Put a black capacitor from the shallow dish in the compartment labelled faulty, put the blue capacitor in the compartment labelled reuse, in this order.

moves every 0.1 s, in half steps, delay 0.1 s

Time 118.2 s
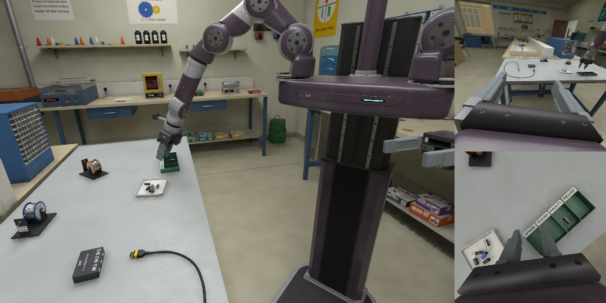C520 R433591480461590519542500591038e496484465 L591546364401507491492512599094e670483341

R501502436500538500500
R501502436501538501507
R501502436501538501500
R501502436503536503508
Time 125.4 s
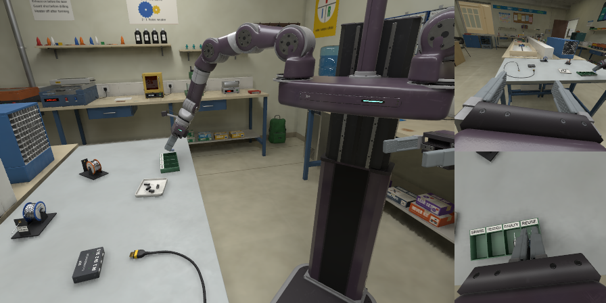C520 R429595520446583486475500597009e493491505 L591546365401508491492512599094e670483341

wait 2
R501498499
R503506497
R503518494499498501500
R503528494
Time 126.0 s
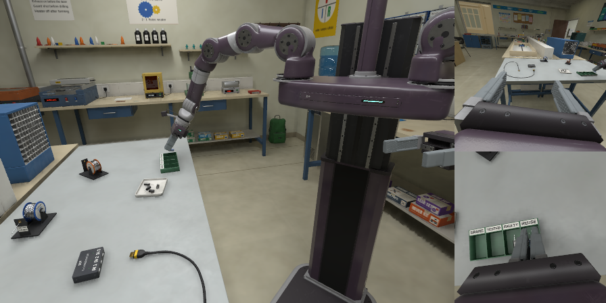C520 R430597519446583485474500597009e493493505 L591546364401507491492512599094e670483341

R503528497
R501524499
R500516500
R501510499
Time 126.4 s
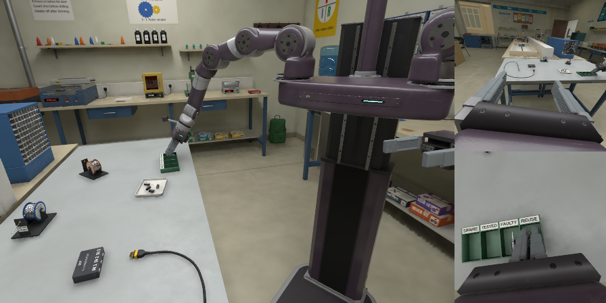C520 R430603519446583485474501597009e493498505 L591546365401508491492512599094e670483341

R500504500
R501502499500500500514
R501500499500500500504
hold
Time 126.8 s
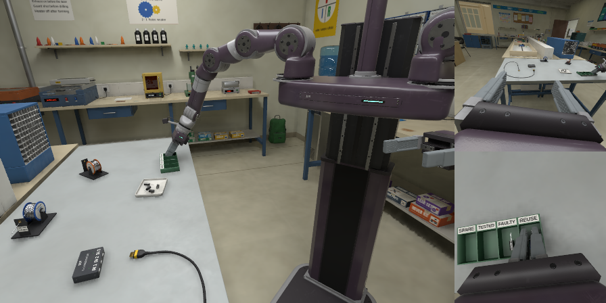C520 R430604519446583485474501597021e493499505 L591546364401507491492512599094e670483341

hold
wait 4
R502496496
hold
hold
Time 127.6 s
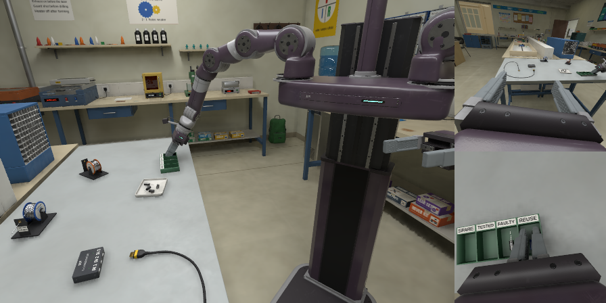C520 R430604519446583485474501597013e493499505 L591546365401507491492512599094e670483341

hold
R501484499
R501464499
R504438499
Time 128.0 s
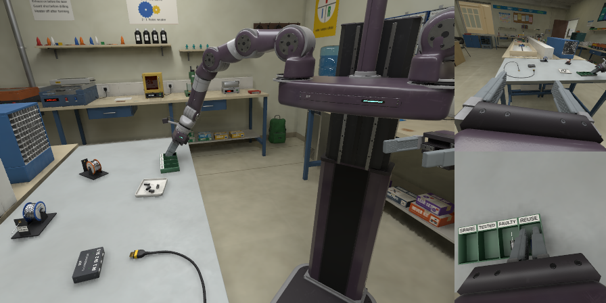C520 R430602519446583485474500597013e493495505 L591546365401508491492512599094e670483341

R512418495500500500506
R529410487
R548412475501500499540
R561424469
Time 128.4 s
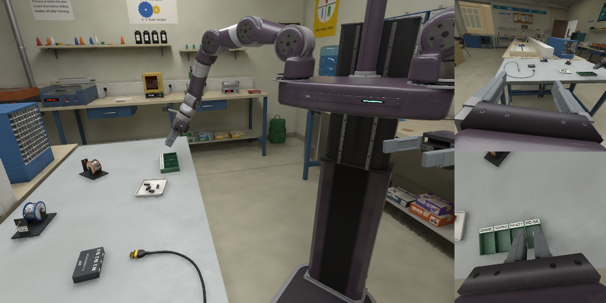C520 R434585517445583486474500597034e495475504 L591546365401507491492512599094e670483341

R564440469499500499521
R551458475
R535474482
R517488489
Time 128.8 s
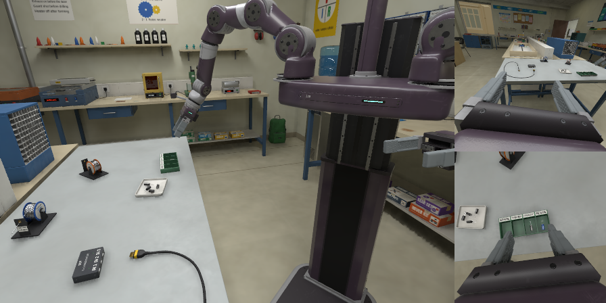C520 R445573512445583487475499597070e501462502 L592546364401507491492512599094e670483341

R507496496
R501498499
hold
hold
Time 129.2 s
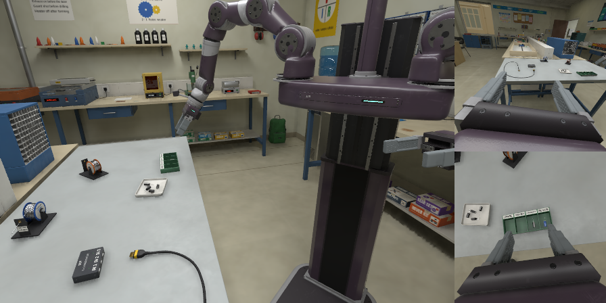C520 R447572511446583486475500597070e501462502 L591546364401507491492512599094e670483341

hold
hold
hold
hold
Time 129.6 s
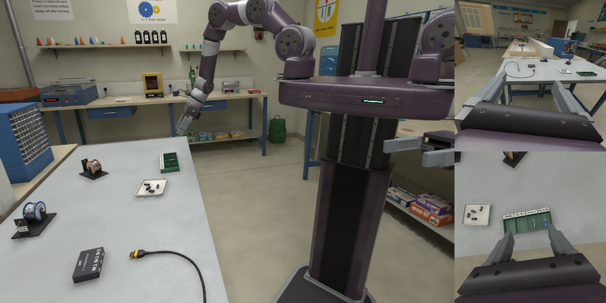C520 R447572511446583486475500597070e501462502 L592546364401507491492512599094e670483341

hold
hold
hold
hold
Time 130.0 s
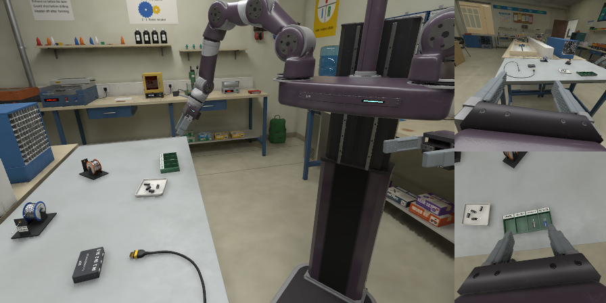C520 R447572511446583486475500597070e501462502 L591546364401507491492512599094e670483341

done
